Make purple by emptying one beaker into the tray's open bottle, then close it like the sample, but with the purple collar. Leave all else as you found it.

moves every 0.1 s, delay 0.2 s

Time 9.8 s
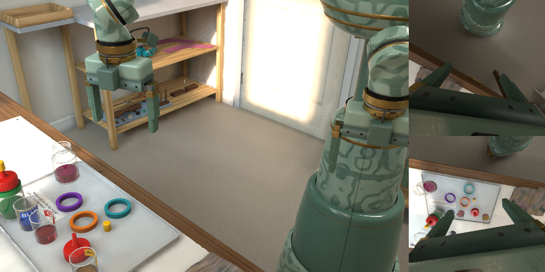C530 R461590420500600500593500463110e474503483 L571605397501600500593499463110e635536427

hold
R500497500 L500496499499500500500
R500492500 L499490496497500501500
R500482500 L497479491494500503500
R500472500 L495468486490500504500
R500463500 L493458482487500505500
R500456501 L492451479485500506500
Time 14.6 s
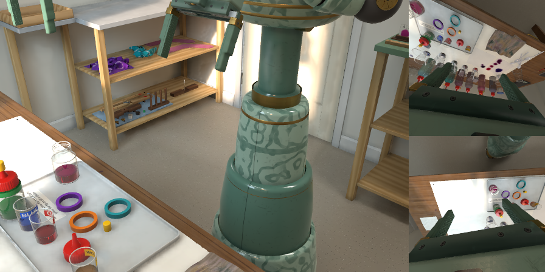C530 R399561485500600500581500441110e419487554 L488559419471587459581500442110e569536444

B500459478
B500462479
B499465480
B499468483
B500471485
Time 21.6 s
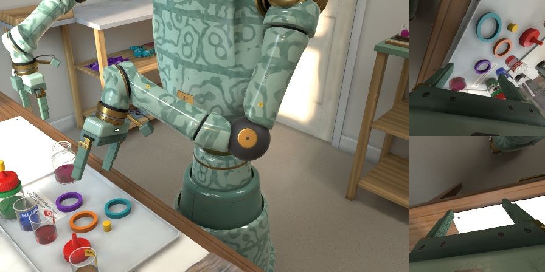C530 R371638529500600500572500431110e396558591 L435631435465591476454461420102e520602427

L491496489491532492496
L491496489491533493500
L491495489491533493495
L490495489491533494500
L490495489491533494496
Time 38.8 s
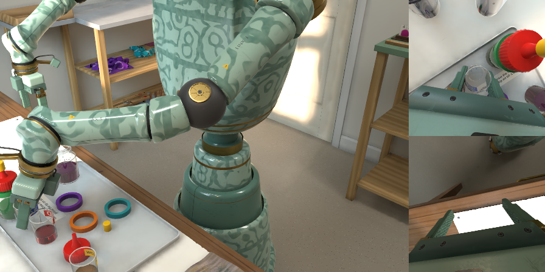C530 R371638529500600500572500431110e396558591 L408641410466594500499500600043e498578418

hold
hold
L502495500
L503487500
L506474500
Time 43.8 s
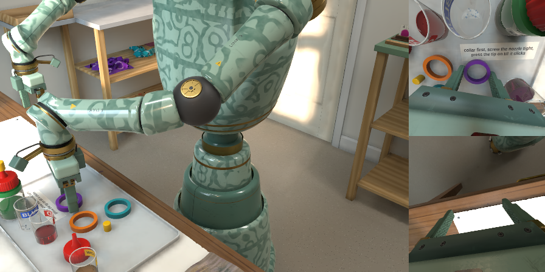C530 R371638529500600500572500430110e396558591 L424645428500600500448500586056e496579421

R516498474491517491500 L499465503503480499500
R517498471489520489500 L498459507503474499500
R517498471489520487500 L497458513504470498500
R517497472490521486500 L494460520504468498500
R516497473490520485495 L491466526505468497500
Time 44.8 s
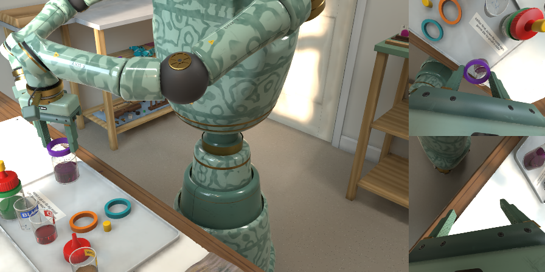C530 R386636503529587461507457410101e397566587 L418617446500599512401498515056e487565421

R515496476494517480496 L497506510501493499500
R515496477495515480500 L499506505501495500500
R513496478496513481500 L500504502
R509497484497510486500 L500502500
R506498490498506491500 L501501499500500500500
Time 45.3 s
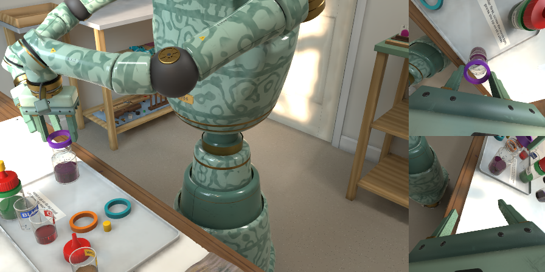C530 R393634490543569442464454419093e398573584 L416619453500599514400500499056e485566424

R503499496 L501500500
R502499499
R501499500500500500500 L500499500
hold
hold
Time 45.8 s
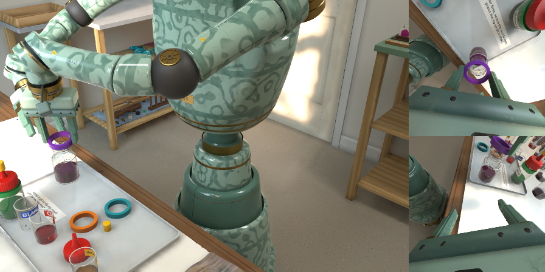C530 R395634487546563437453457423093e399575583 L416619453500599514400500499056e485567424

hold
L499503499
L498506499
L499507499
L500506500
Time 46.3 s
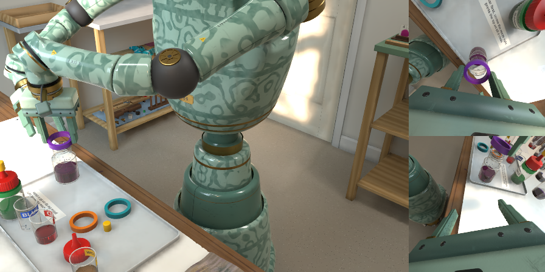C530 R395634487546563437453457423093e399575583 L416620452500599514400500499056e485567425

L501504503
L500501506
L500501506
L500502504499500500500
L500501502496500500500
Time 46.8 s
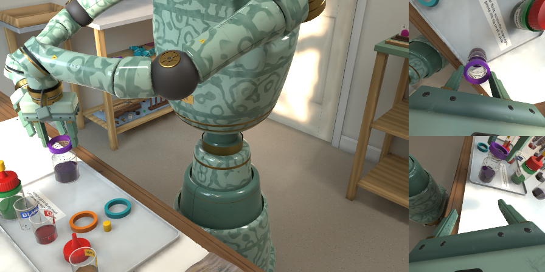C530 R395634487546563437453457423093e399575583 L415622453500599514400500499056e485568426

L500501501493500500500
L501502500491500500500
L501504499491500500500
L500503499494500500500
L500501499
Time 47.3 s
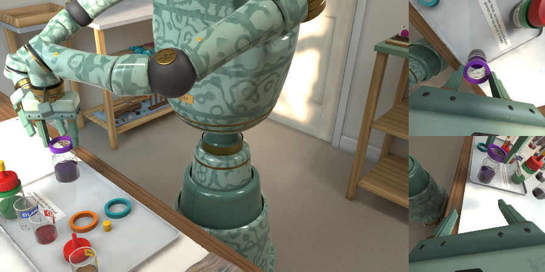C530 R395634487546563437453457423093e399575583 L415624454500600504400500499056e483567428

hold
hold
hold
hold
hold
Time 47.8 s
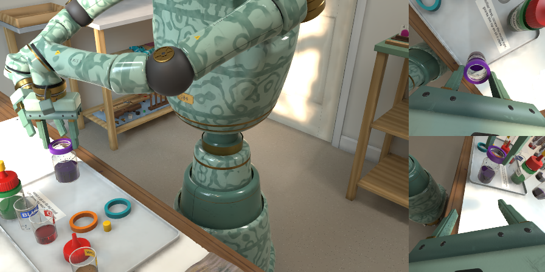C530 R395634487546563437453457423093e399575583 L415624454500600500400500499056e483567429

hold
hold
hold
hold
R503499496499502497500 L501504500
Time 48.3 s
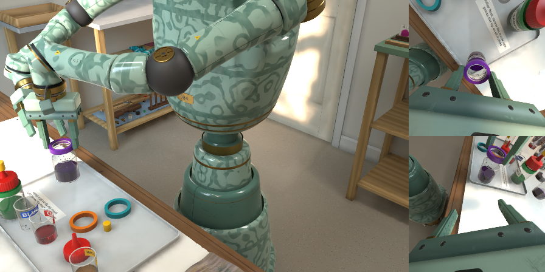C530 R395634487546563437453457423093e399575583 L415624454500600500400500499056e483567429

R506498490499504493497 L501508500
R510497483498507487500 L500511500
R513496478498509482500 L500510500
R515496476498510477495 L500507500
R515495475498510476490 L500504501500500500511
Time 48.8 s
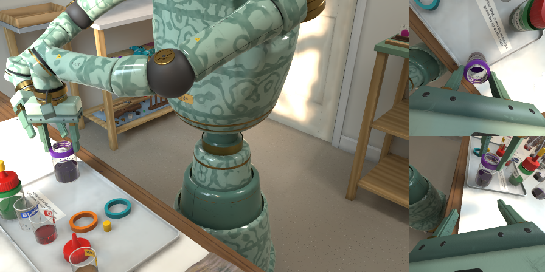C530 R398633481549555432442463428090e400579580 L415628454500600500400500499056e483569430

R514494476498509475500
R513495477498507477496 L501499500
R511496480498505481500e511519485 L502494498500498500500
R510497484499504486500e512518488 L503489494500494500500
R507497490500502491500e510514492 L507487482500489500500
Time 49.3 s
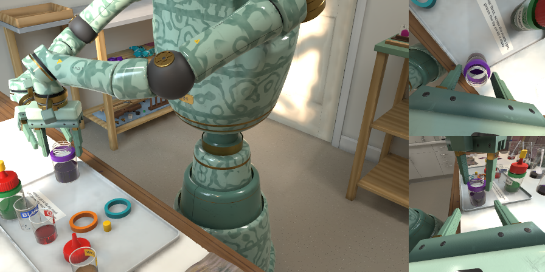C530 R405631469556530423421490439076e404589571 L415629454500600500400500498067e484569430

R504498493500501494500e507509494 L512488469500483500500
R502499496e504505497 L516493458500477500500
L518499452500474500500
L518502450500471500500
L518502450500469500500
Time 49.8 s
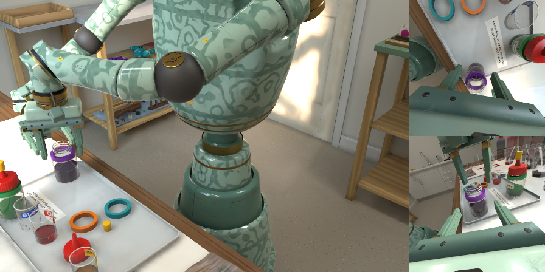C530 R407630465557522421419500442076e408594568 L421624439500600500405500470067e491567417

L519503451500469499500
L519503450500469499500
L519503450500470500500
L518503451500471500497
L518505453500473500500
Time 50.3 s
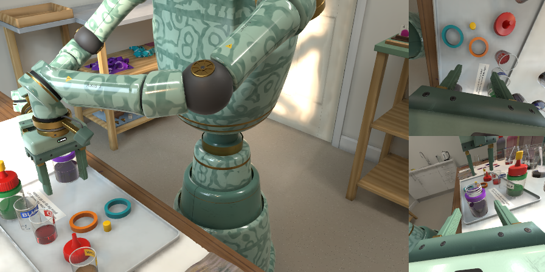C530 R407630465557522421419500442076e408594568 L430626413500600500435500424067e503566406

L516506457500477500500
L513510468499483500500
L508511480499489500500
L504510490500493500500
L501507496500496500500
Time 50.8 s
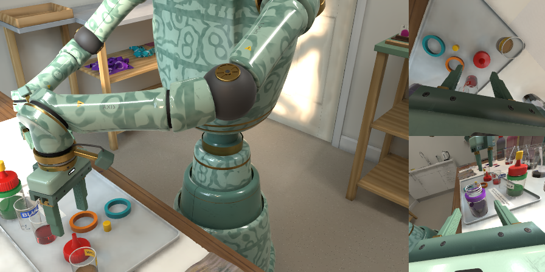C530 R407630465557523421419500442076e408594568 L438630392500600500471500404064e509566402

hold
hold
hold
hold
hold
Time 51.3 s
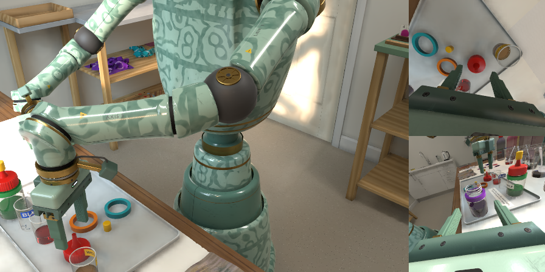C530 R407630465557523421419500442076e408594568 L439632390500600500476500403064e509567402

R504501495 L501505500
R509503489500500500497 L501511501500500500497
R516505481 L500518501
R519507476500500500496 L500521501
R517507478 L500519501
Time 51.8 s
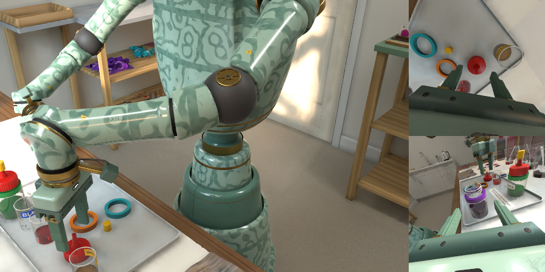C530 R410631462557522421419500441073e409596565 L439635390500600500475500403061e509569403

R512505484 L501514501
R508504490 L500509500
R506503493500501500497 L500507500
R504502495 L500505500
L500503501
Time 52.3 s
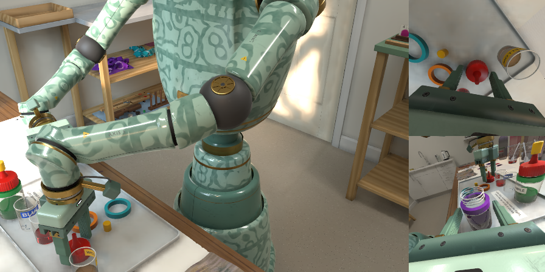C530 R417634452557522421419500442066e411599559 L439644391500600500476500403061e507572406

R501500499
hold
R500499500500500500490 L501499500500500500482
R500499500
hold
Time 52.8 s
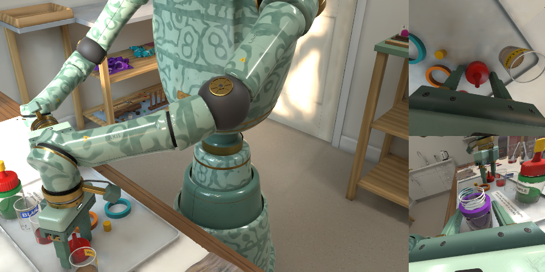C530 R417635451557522421419500442056e411599559 L439645391500600500475500403061e507573406

hold
R500499500500500500493
L500500500500500500492
hold
R501500501500500500490
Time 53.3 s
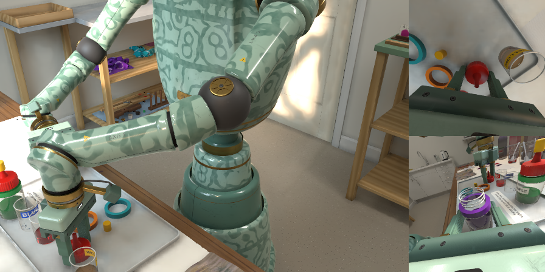C530 R417635451557522421419500442055e411599558 L439645391500600500476500403049e507573406

hold
hold
R500499500
hold
L500498501
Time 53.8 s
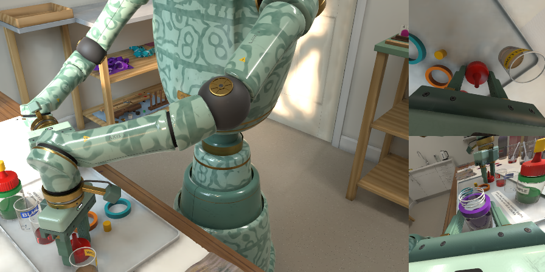C530 R417635451557522421419500442055e411599559 L439645391500600500476500403049e507573406

L500493501500498500500
L499486503500494501500
L497476511501486501500
L494468519502479501500e502484491
L490464528502474500500
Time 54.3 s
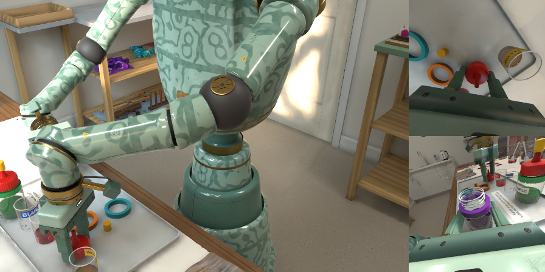C530 R417635451557523421419501442055e411599559 L438641392499600500482500402049e509571404

L487465536503470500500
L486470541503467500500
L486473541503466500500
L486476541504466500500
L486478541504466500500
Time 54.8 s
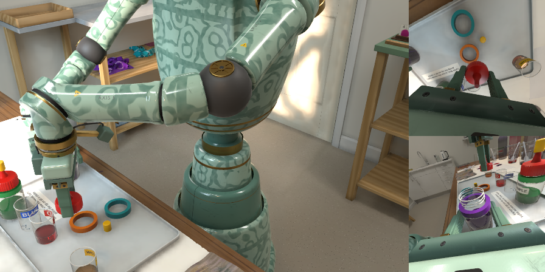C530 R417635451557522421419501442055e411599558 L432624408498600503533504406049e505562403

L486480541504466500500
L485480542504467499500
L485482543504467499500
L484485545504466499500
L483491547505467499500
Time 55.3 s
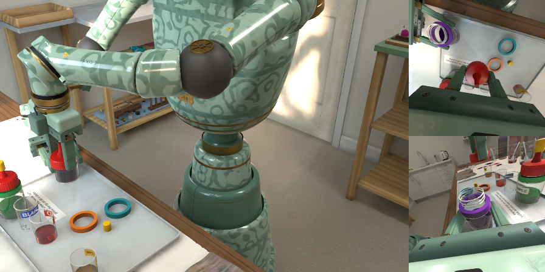C530 R417635451557523421419500442055e411599558 L424613430495600507581508441049e496555407

L484499546505469499500
L488509536504475499500
L493517522502482500500
L496518511502488500500
L499514505501492500500
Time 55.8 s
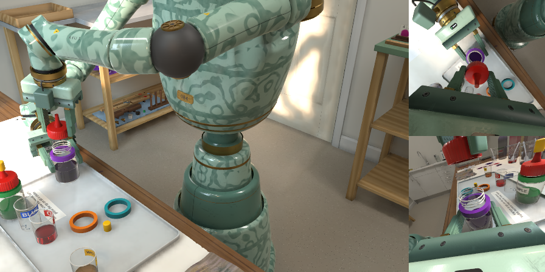C530 R417635451557522421419500442055e411599558 L417613451493599511599508490049e487554417

L500509501501495500500
L500505500
L500502499500499500500
hold
hold
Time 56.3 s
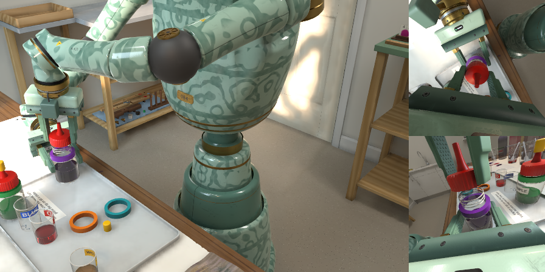C530 R417635451557523421419500442055e411599558 L416619453492599511600508501049e486556418

L501499501
hold
hold
hold
L500502499
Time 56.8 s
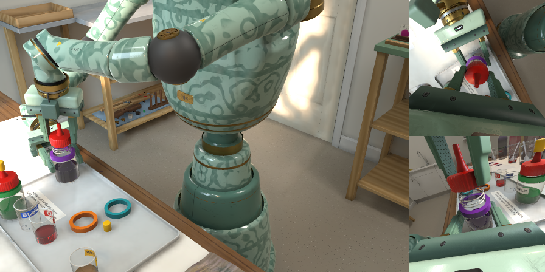C530 R417635451557523421419500442055e411599558 L416619453492599511600508502049e486556418

L500505499
L501507500
L500506500
L499504502
L498501504
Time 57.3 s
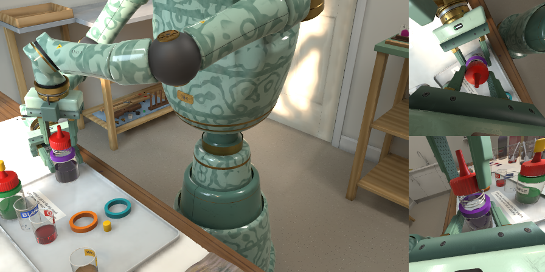C530 R417635451557523421419500442055e411599558 L416621452492599511600508502049e486558418

L498500505
L498500504499500500500
L499500503497500498500
L499501502495500496500
L500502501493500495500
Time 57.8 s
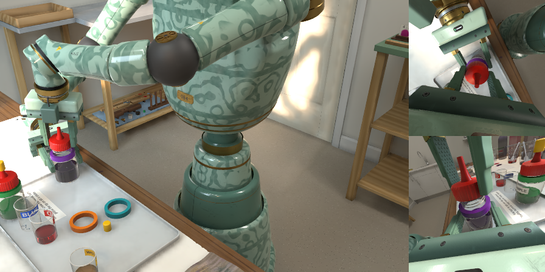C530 R417635452557522421419501442055e411599559 L415622454493599510600507502049e484558421

L501502500493500495500
L502501499
hold
hold
hold
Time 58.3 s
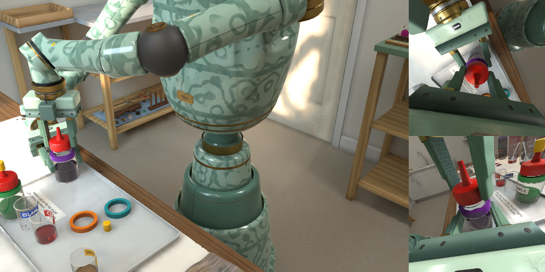C530 R417635451557522421419500442055e411599558 L415623454500600500600500501049e481556425

L500501500
L501503500
L501504500
L501503500499502500500
L500502500499515500500
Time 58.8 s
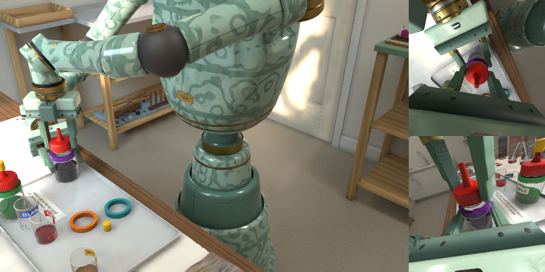C530 R417635451557523421419500442055e411599558 L415624453500600500600500501049e481557425

L500501500500529500500
L500501500500542500500
L501501500500551500500
L501501500500554500500
L500501500500555500500
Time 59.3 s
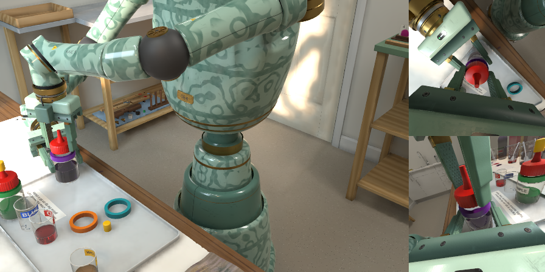C530 R417635451557522421419501442055e411599558 L415625453500600500590500457049e482559426

L500501500499555500500
L500501500499555500500
L500501500500555500500
L501501500500556500500
L501501500500555500500
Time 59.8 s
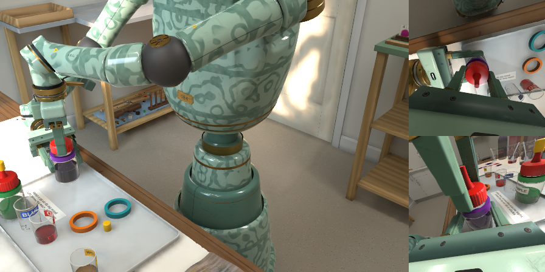C530 R417635451556522421418500442055e411599558 L415625453500600500514500401049e482562427

L501501500500556500500
L500501500500556500500
L500501500500555500500
L500501500500555500500
L501501500500555501500
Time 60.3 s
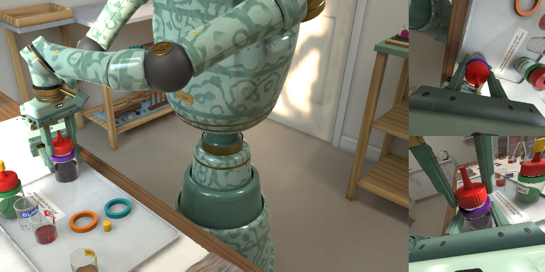C530 R417635451557522421418501442055e411599558 L415625453501600500425501434049e483565428

L501501500500555501500
L501501500500555500500
L500501500500555500500
L500501500500556500500
L501501500500555500500
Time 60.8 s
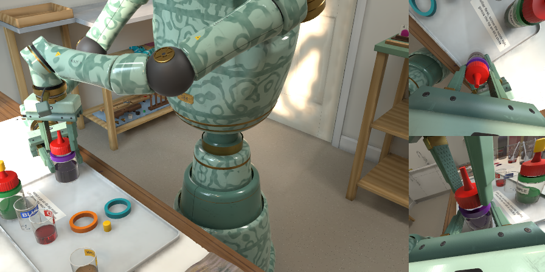C530 R417635451557523421418501442055e411599558 L415625453500600500404500526049e483568429

L501501500500555501500
L501501500500556501500
L500501500500555500500
L500502500500555500500
L500501500500554500500
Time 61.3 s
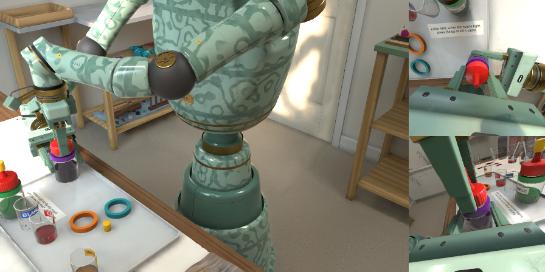C530 R417635451556523421418500442055e411599558 L416625453500600500469500595049e484570430

L501501500500549500500
L501501500500541500500
L501501500500529500500
L500501500500519500512
L500501500500509500500
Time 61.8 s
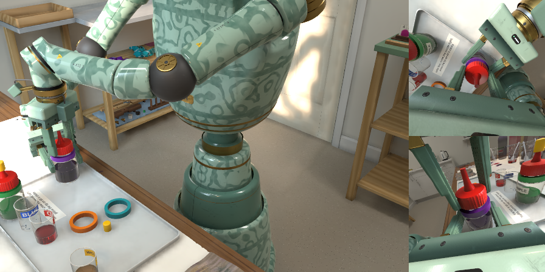C530 R417635451557522421418501442055e411599558 L415625453500600500551500586049e484571431

L500501500500503500500
hold
L501499501500499500500
L501499501500493500500
L500498500500483500500
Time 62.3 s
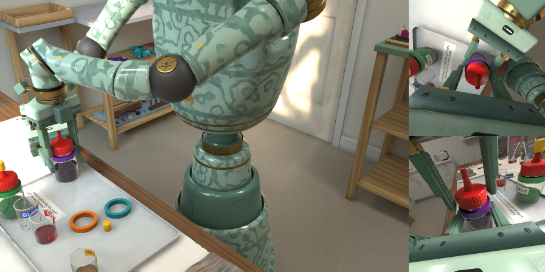C530 R417635451557522421419500442055e411599558 L415626453500600500560500580061e484571431

L500499500500468500500
L500499500500455500500
L501500500500448500500
L501499500500446500500e499495496
L501499501500447500500
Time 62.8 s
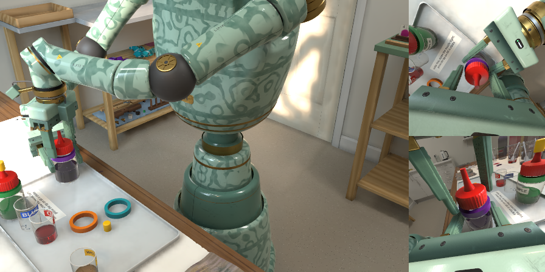C530 R417635451557523421419500442055e411599558 L415626453500600500512500599061e484571430

L500499500500446500500
L500500500500446500500
L501500500500446500500
L501499500500447500500
L500499500500447500500
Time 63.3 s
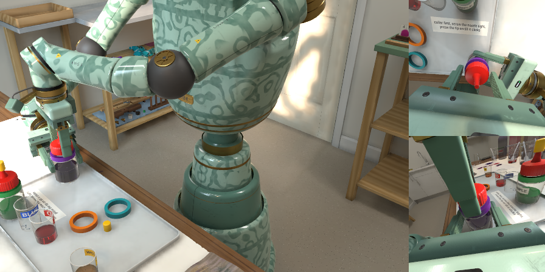C530 R417635451557523421419500442055e411599559 L415626453500600500425500566061e483569429

L500500500500446500500
L501500501500447500500
L501499500500447500500
L500499500500447500500
L500500500500447500500
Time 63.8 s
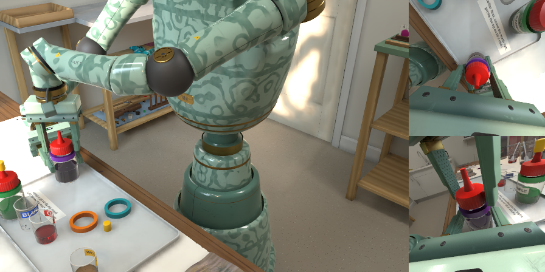C530 R417635451557523421419500442055e411599559 L415626453500600500403500476061e483567428

L501500500500446500500
L501499500501446500500
L501499500501447500500
L500500500500446500500e498492498
L500500501500447500500
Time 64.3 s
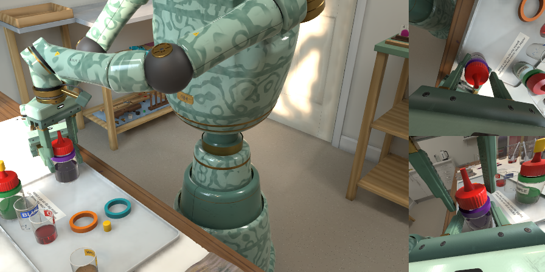C530 R417635451557523421419500442055e411599559 L415626453500600500464500407061e483565427

L501499501500453500500
L501499500500461500500
L500499500500472500500
L500500501500482500500
L501500501500491500500
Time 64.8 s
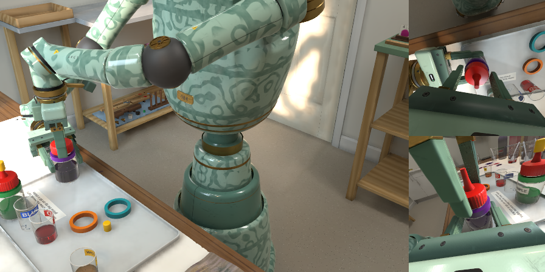C530 R417635451557523421419500442055e411599559 L415626453500600500545500410061e482562427

hold
hold
L500499500500500500479
hold
hold
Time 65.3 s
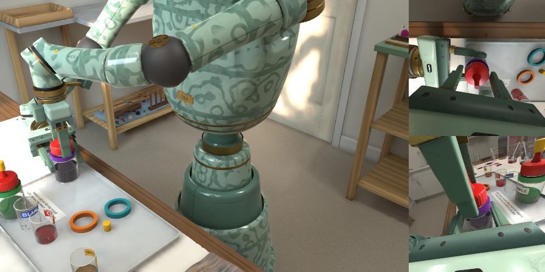C530 R417635451557523421419500442055e411599559 L415626453500600500555500416061e482562427

hold
hold
hold
L501500500500515500500
L501500500500531500500
